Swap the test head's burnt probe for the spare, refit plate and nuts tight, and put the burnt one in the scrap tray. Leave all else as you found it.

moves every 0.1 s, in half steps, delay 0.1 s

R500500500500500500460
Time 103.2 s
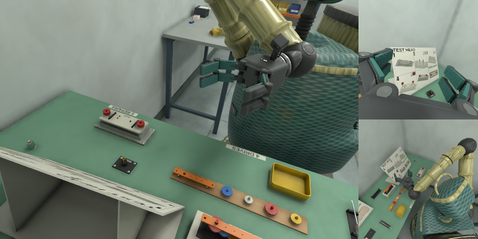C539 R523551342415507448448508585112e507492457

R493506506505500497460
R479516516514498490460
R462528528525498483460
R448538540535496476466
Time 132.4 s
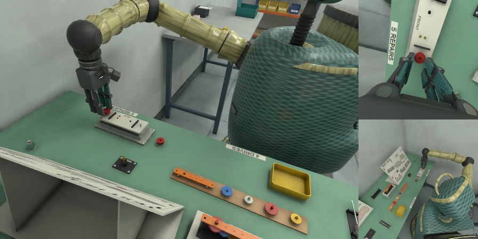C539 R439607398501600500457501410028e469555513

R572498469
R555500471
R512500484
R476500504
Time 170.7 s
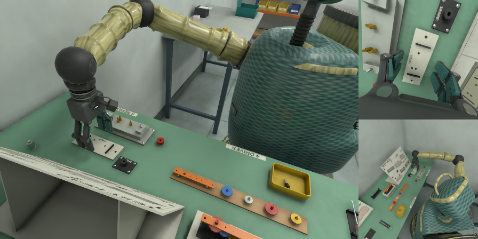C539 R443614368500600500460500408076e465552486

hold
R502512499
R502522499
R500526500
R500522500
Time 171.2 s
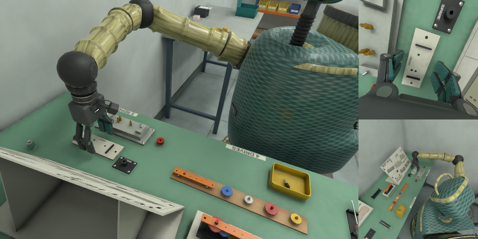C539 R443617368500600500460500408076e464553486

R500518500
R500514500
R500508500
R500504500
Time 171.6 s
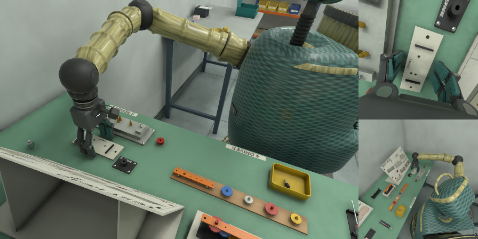C539 R443621368500600500460500408076e464555486

R502502499500500500460
R502500499500500500460
R500500500500500500460
R500500500500500500460
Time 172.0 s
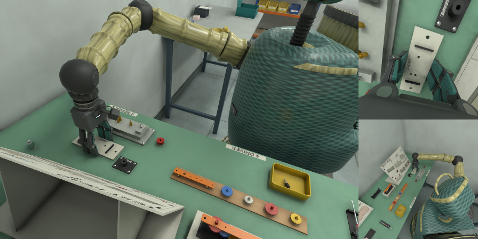C539 R443621368500600500460500408057e464556486

R500500500500500500490
R500500500500500500490
R500500500500500500490
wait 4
R499494498
R500486500
R502474499
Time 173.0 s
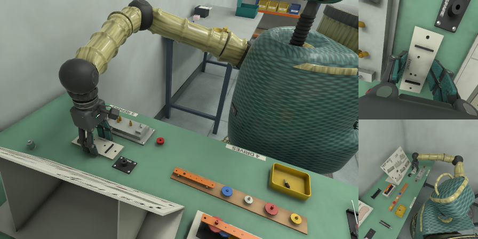C539 R443620368500600500460500408057e464556486

R502464499
R500446500
R503434505
R524442527
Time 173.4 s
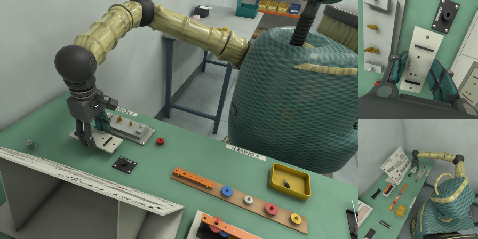C539 R443611369500600500460500408057e465552486

R545462552
R555484570
R560496573e512500579
R553504563
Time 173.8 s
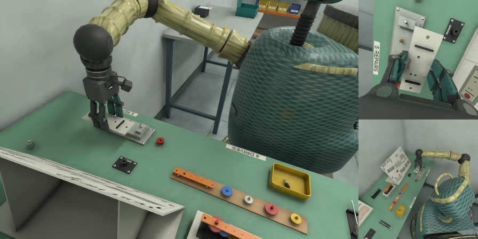C539 R453604381499600500460499408057e468546497

R539508548
R521512526
R508516506
R501512498
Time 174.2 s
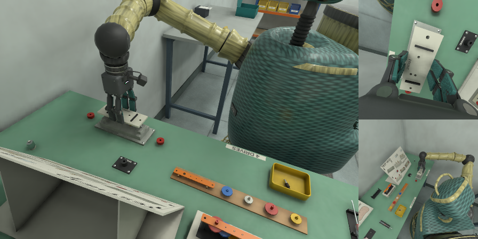C539 R461606389500600500460500408057e470547508

R501506498
R500502500
hold
R500500500
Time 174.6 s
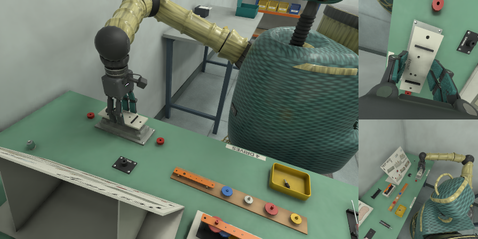C539 R461607389500600500460500408057e470547508

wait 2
R502502499
R502504499
R502504499500498500500
R504502499
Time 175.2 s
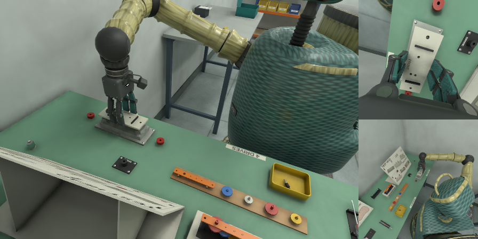C539 R461608389500600500460500408057e470548508

R502502499500502500500
R502502499500506500500
R498502501500502500500
R496502501500494500500
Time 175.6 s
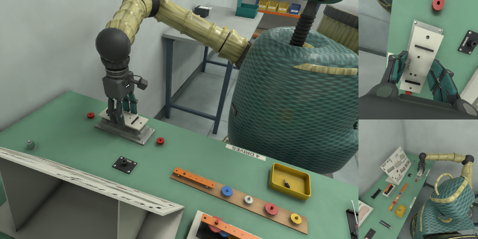C539 R461608389500600500459500409057e470548508

R496502501499500498500
R498500501500506500500
R500502500
R502502499501500502500
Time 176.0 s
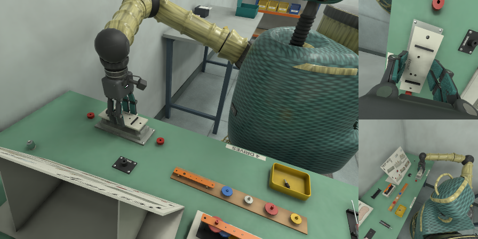C539 R461609389501600500459500409057e470548508

R502500499500498500500
hold
hold
hold
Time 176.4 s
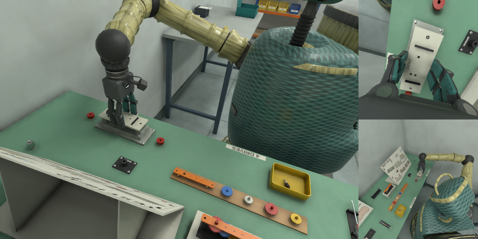C539 R461609389500600500459500409057e470548508

R500504500
R502508499
R504508499500498500500
R504506499500496500500
R504504499500502500500
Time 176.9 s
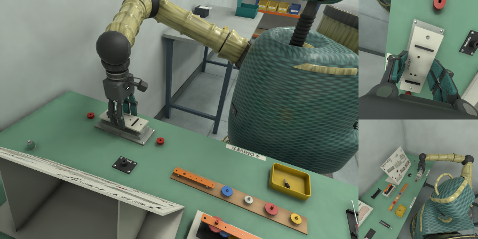C539 R461610389500600500460500408057e470549508

R502504499500506500500
R500502500500500500500
R499504502500496500500
R498504501500500500500
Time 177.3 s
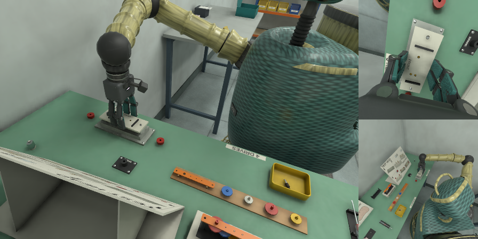C539 R461611389500600500459500409057e469549508

R498506501500506500500
R500506500
R502504499502500499500
R502504499
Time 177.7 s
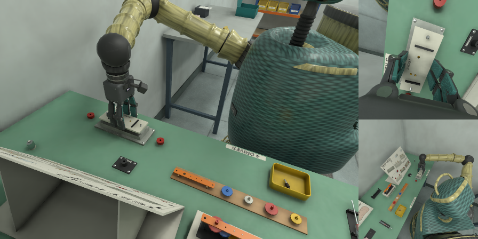C539 R461612389500600500459499409057e469549509

R502502499500500500500
hold
hold
R500502500500500500515
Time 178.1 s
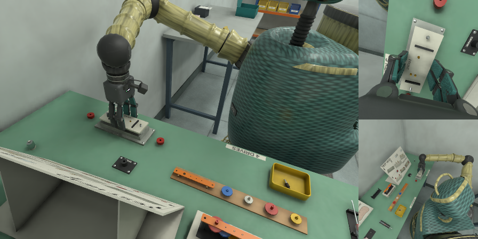C539 R461612389500600500459500409057e469549508

hold
hold
hold
R502494499
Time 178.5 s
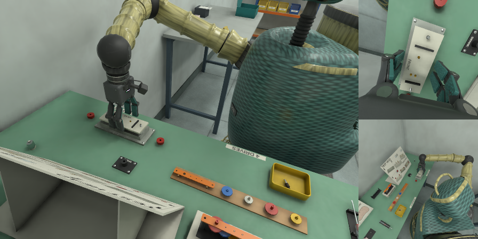C539 R461612389500600500459500409073e469549508

R502484499
R500468500
R500454500
R514460492500520500470
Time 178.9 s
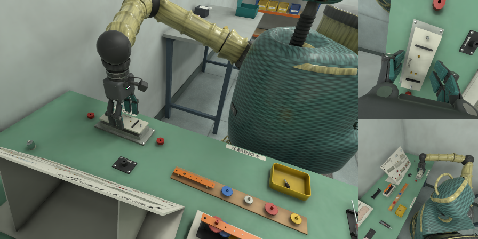C539 R461609389500600500459500409073e470548508

R540482479500556500500e508468481
R557496473500578500500
R561500472499586498500
R561500472499588498500
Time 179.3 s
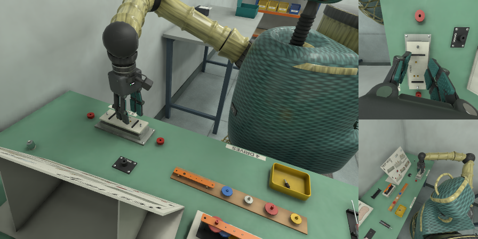C539 R468604385500600500430500429042e472540505

R563500471500588500500
R565500471500590500500
R565500471499590498500
R562504469499590498500
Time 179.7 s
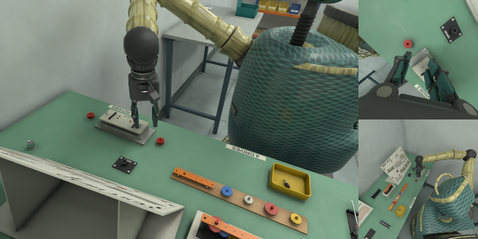C539 R482604379499600500401499490043e477527497

R546522478500568500500
R526542487498536501500e500498477
R507542496498514499500
R500526500
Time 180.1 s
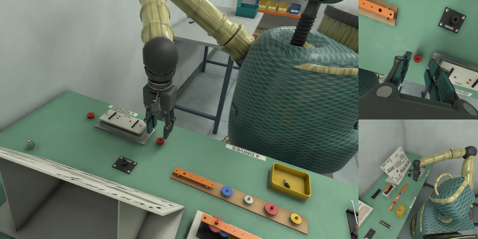C539 R492609374499600501408499538043e481519489

R502510499
hold
hold
hold
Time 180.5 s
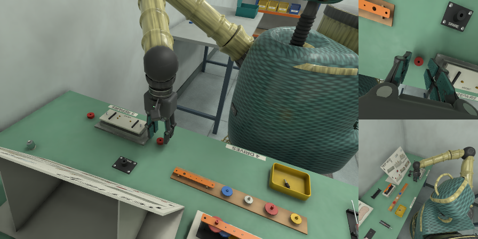C539 R492612374500600500408500540043e480521488

R500500500
hold
hold
hold
R499510498
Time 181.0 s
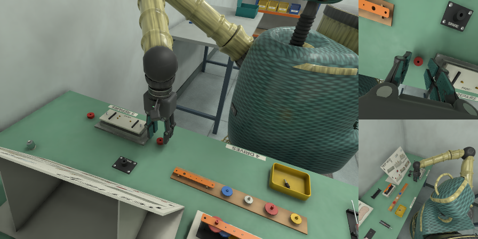C539 R492613374500600500408500540043e480521488

R497522497
R497524497
R499520498
R502514499
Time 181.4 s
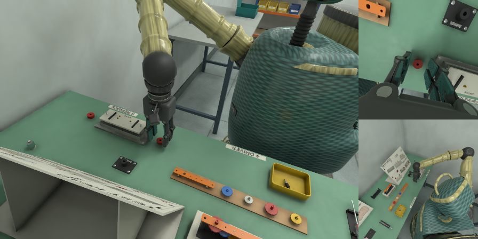C539 R492616373500600500408500540043e479523487

R500510500
R500508500
hold
hold
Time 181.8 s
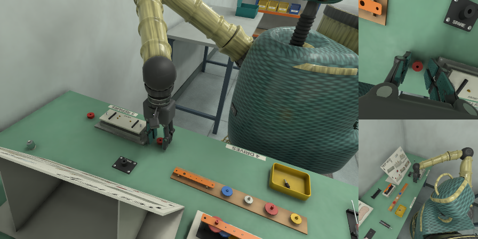C539 R492619373500600500408500540043e478524486

R500500500500500500460
R500500500500500500460
R499500498500500500460
hold
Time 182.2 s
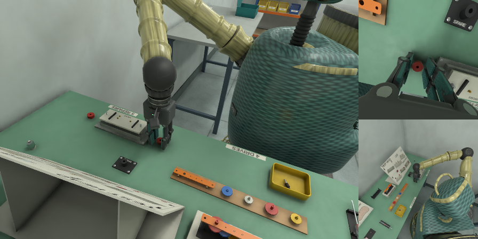C539 R492619374500600500408500540024e478524486

R502500499
hold
hold
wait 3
R500492500
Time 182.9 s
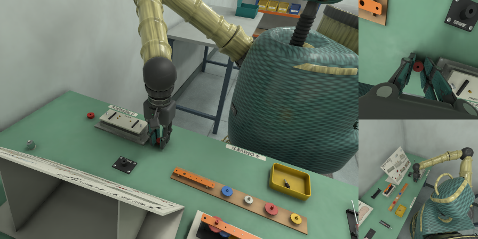C539 R492619373500600500408500540023e478524486

R500484500
R500472500
R500458500
R498438501
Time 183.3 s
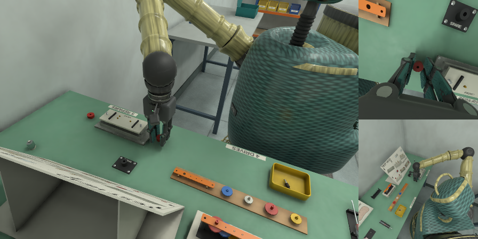C539 R492615373500600500408500540023e479523487

R489428505
R458448521
R427480536
R423502537
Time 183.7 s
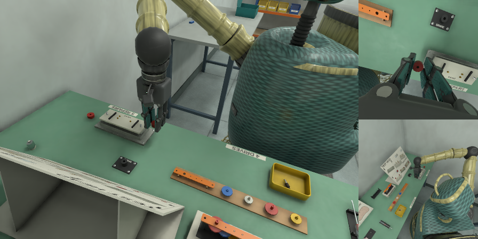C539 R486602377500600500408500540023e482519492

R441508528
R471510514
R493514504
R500512500
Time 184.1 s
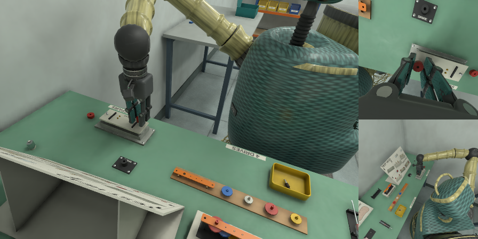C539 R475604382500600500408501540023e480523499

R499506498
R500502500
hold
R502500499
hold
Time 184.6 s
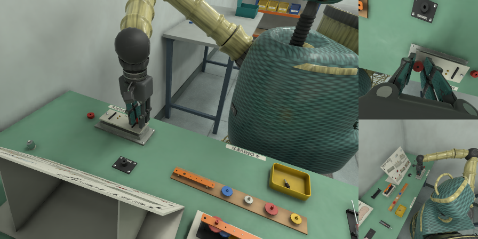C539 R475605382500600500408500540023e480523499

hold
R500500500
hold
R500504500
R500506500
R500508500
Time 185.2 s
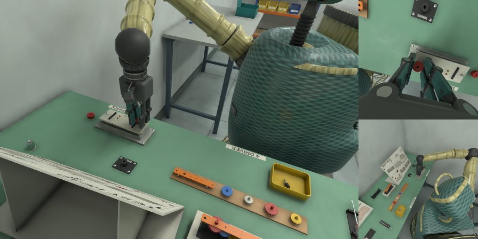C539 R475606382500600500408500540023e480523499

R500508500
R499512498
R499512498
hold
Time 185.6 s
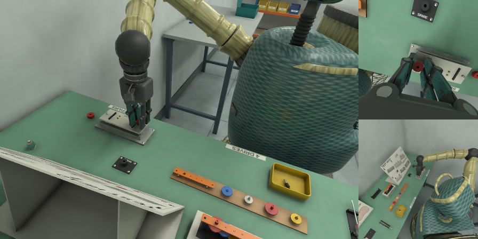C539 R475607382500600500408500540023e479524499

hold
R499502498501542502500
R499502498501586502500
R499504498501600502500
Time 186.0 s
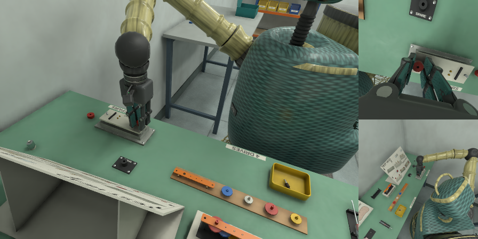C539 R475608382501600500414501551023e480522498

R499504498500600500500e530454482
R501504498500600500500
R501504496501592502510
R501504496500558500504
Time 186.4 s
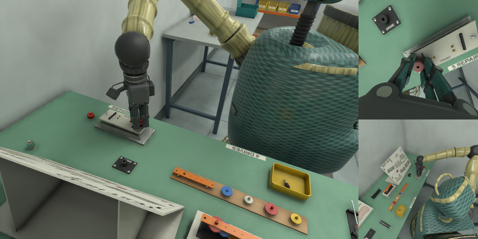C539 R475608382500600500474500597023e487512495

R505502495500520500500
R522498498
R542498493
R537498499
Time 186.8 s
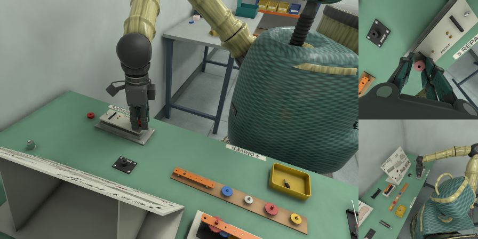C539 R477608382500600500500500600029e491507492

R508498506
R454498506
R418500501
R438502493
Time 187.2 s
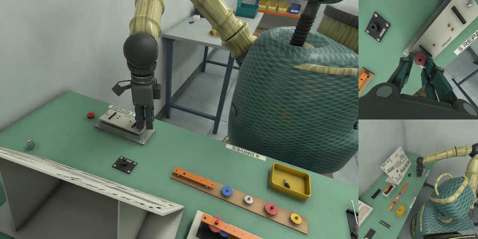C539 R477608383500600500499500600028e491507493

R486500487
R546498488
R585498492
R568496501
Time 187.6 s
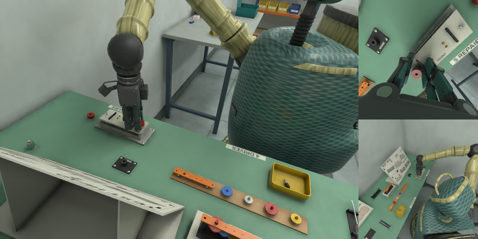C539 R473609382500600500499500600029e490508492

R523496509
R458496507
R418498501
R436500492
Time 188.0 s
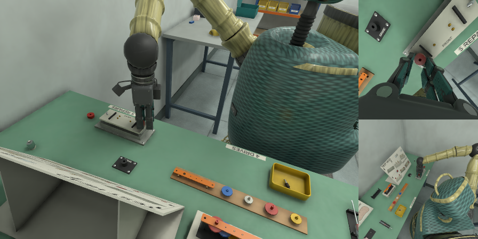C539 R477608383500600500499500600028e491507493

R486500487
R549498489e508490492
R587498494e518478497
R568498501
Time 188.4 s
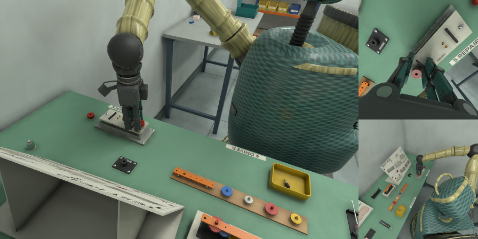C539 R473609382500600500499500600029e490508492

R520498507
R458498507
R420500502
R438502493
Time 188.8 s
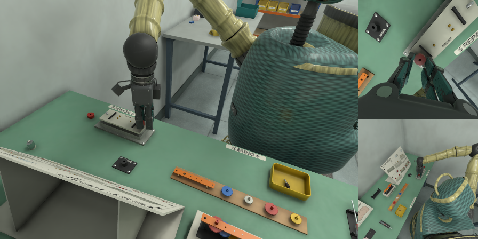C539 R477608383500600500499500600028e491507494

R486500485
R548498487
R587498494
R568498501
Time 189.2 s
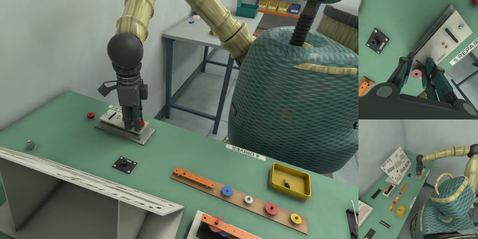C539 R472609382500600500499500600029e489509492

R520498507
R458500507
R420500502
R438500491
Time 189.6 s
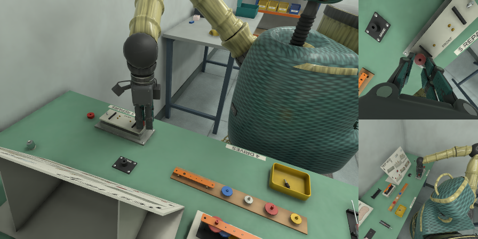C539 R477608383500600500499500600028e491507493

R486500487
R549500489
R587500494
R568498501
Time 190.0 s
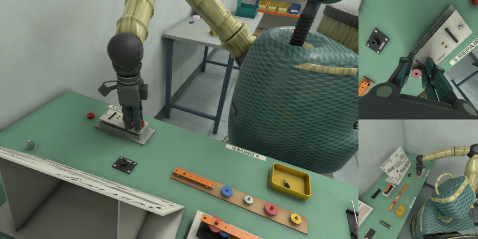C539 R473609382500600500499500600029e490508492

R521498509
R458500507
R419500500
R438500491
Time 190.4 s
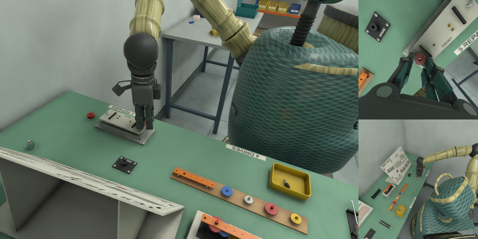C539 R477608383500600500499500600028e491507493

R486500487
R549498489
R585498494
R568498501
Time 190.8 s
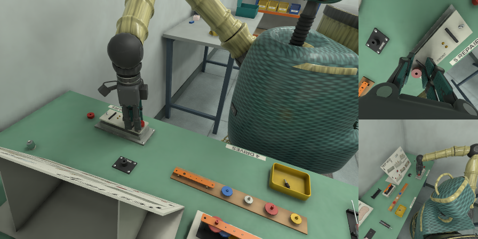C539 R472609382500600500499500600029e490508492

R527500508
R463500508
R419500500
R436502492
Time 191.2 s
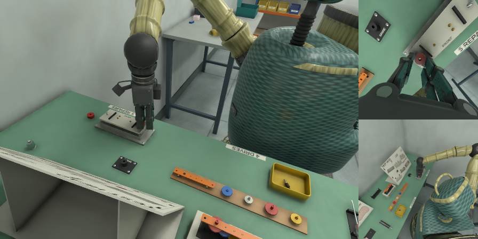C539 R477608383500600500499500600028e491507493

R484502488
R547498490e508490490
R587498494
R573500502
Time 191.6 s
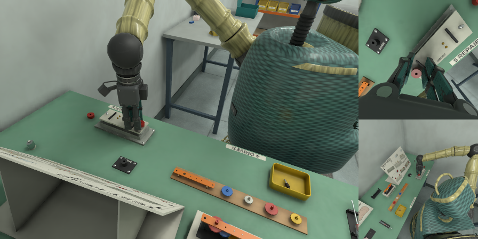C539 R472609382500600500499500600029e490509492

R533500508
R510500506
R501500504
hold
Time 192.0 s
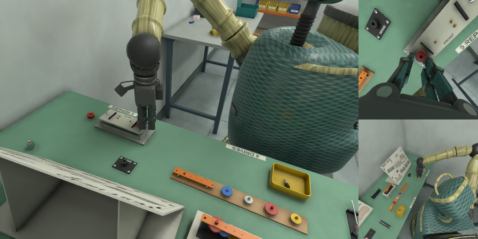C539 R481609383500600500499500600028e492506493

hold
R453500502
R413500500
R432502493
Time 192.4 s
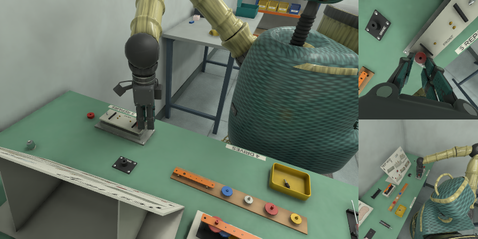C539 R478608383500600500499500600028e491507494

R482502488
R548498487
R587498494
R573498502
